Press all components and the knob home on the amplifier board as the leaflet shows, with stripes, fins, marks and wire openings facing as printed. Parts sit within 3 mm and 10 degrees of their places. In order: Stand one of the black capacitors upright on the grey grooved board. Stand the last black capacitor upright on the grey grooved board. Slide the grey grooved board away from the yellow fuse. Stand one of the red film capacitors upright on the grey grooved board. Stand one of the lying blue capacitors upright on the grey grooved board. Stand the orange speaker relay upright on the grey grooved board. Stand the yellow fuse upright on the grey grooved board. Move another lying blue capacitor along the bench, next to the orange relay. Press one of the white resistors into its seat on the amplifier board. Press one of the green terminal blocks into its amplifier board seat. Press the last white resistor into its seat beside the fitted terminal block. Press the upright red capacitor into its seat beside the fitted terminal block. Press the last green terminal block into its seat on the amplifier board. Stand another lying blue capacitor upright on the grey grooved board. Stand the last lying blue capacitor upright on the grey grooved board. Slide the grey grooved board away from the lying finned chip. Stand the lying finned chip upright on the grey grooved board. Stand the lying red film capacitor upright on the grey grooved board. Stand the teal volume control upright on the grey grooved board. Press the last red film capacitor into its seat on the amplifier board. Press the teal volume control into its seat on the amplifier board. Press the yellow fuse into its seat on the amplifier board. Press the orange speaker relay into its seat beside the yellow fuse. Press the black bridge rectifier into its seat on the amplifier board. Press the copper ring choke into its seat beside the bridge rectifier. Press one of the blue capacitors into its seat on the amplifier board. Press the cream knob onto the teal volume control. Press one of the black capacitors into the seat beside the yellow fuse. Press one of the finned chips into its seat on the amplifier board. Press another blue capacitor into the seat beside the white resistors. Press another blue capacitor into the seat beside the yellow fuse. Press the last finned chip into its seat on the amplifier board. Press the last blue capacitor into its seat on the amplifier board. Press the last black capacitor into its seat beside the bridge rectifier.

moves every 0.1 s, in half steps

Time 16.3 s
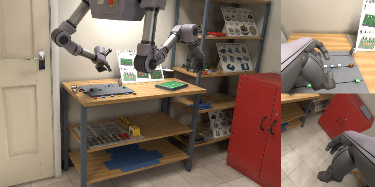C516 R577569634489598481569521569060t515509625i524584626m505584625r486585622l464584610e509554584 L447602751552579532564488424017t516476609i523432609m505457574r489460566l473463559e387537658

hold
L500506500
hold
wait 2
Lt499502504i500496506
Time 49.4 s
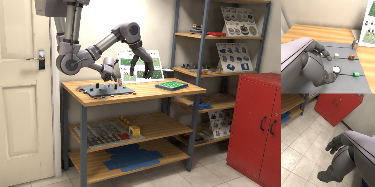C516 R502569583485598485585521548060t515509625i524584626m505584625r486585622l464584610e424554552 L456618750546579541574491434020t515478624i523429626m505457574r489460566l473462559e393555666

hold
L500500500
hold
hold
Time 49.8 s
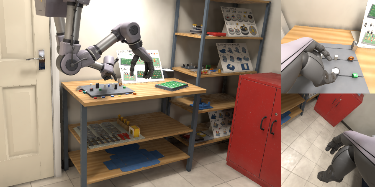C516 R502569583485598485585521548060t515509625i524584626m505584625r486585622l464584610e424554552 L457615751546579541574492434020t515478624i523429626m505457574r489460566l473462559e392555666

hold
Lt505498501i500496500m500500501
Lt528486498i502477499m500501515r500501506l500500501
Lt547465486i505454492m500471545r500492533l501501513
Lt546447469i506445481m500419544r497450553l496478540
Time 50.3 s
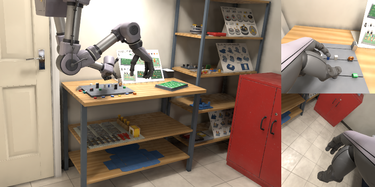C516 R502569583485598485585521548060t515509625i524584626m505584625r486585622l464584610e424554552 L457615751546579541574492434020t533471624i524414626m505458585r489461571l473463560e392555666

Lt520439458i505458477m500399513r492406531l487434537
Lt495452464i503477482m500425485r491406495l483419511
Lt486473480i501490491l488442488
Lt492493496i500498498m500493495
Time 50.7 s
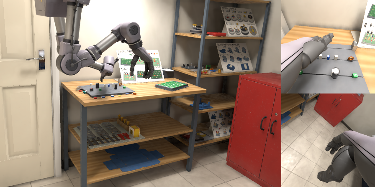C516 R502569583485598485585521548060t515509625i524584626m505584625r486585622l464584610e424554552 L457615751546579541574492434029t562401577i530361601m505354609r480360602l458386593e392555666

Lt495503506i499506506m500525515r501505504l499498497
Lt491511513i498514512m500580512r505554522l505523513
Lt483516515i497525517m500602472r509597499l514565507
Lt477515511m500574443r507590456l516577473
